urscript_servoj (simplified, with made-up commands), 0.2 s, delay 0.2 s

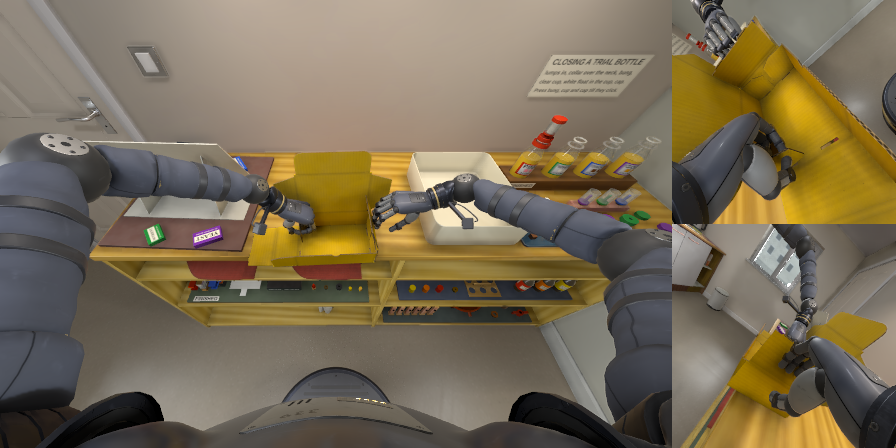R joints 67 47 -88 75 151 -60 -98, 527 -141 941, -3 48 -88, -6 87 48, 38, tips 15 20 124, 21 73 125, 4 73 126, -13 74 122, -28 76 109. L joints 94 27 -134 81 -30 25 100, 555 102 870, 9 3 -100, -7 100 2, 0, tips 19 -33 108, 20 -47 106, 7 -46 61, -10 -43 56, -22 -41 50. Torso joints 756. Base. Head 0 52. Camera 120 -1 1461, 62 0 -78, 0 -100 0
right: servoj([1.1695, 0.8145, -1.5390, 1.3004, 2.6280, -1.0409, -1.7147])
right: rq_move(155)
right: set_thumb([0.015, 0.020, 0.124])
right: set_index([0.021, 0.073, 0.125])
right: set_middle([0.004, 0.073, 0.126])
right: set_ring([-0.013, 0.074, 0.122])
right: set_little([-0.028, 0.076, 0.109])
left: servoj([1.6441, 0.4765, -2.3407, 1.4063, -0.5158, 0.4387, 1.7429])
left: rq_move(255)
left: set_thumb([0.019, -0.033, 0.108])
left: set_index([0.020, -0.047, 0.106])
left: set_middle([0.007, -0.046, 0.061])
left: set_ring([-0.010, -0.043, 0.056])
left: set_little([-0.022, -0.041, 0.050])
set_torso([0.756])
set_base([0.000, 0.000, 0.0000])
set_head([0.0003, 0.9016])

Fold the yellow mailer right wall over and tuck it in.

right: servoj([1.0636, 0.7025, -1.3948, 1.2045, 2.5531, -1.0415, -1.6833])
right: rq_move(153)
right: set_middle([0.004, 0.075, 0.126])
right: set_ring([-0.013, 0.073, 0.122])
right: set_little([-0.027, 0.076, 0.109])
left: servoj([1.5960, 0.4739, -2.3176, 1.3570, -0.5046, 0.4743, 1.7165])
left: set_thumb([0.020, -0.050, 0.095])
left: set_index([0.024, -0.030, 0.092])
left: set_middle([0.007, -0.045, 0.063])
left: set_ring([-0.011, -0.042, 0.056])
left: set_little([-0.021, -0.041, 0.051])
set_torso([0.754])
set_base([0.000, 0.000, -0.0003])
set_head([0.0017, 0.9011])
